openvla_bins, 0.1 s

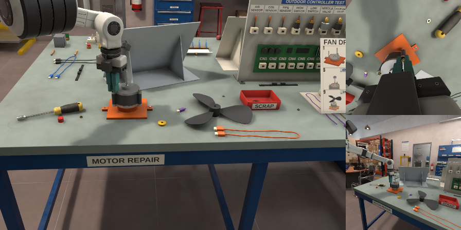R -217 -100 1120, -4 86 50, -95 -19 26, 9. Base. Camera 1479, 4 -86 -51

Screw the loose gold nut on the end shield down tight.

128 128 128 128 128 128 65 128 128 128
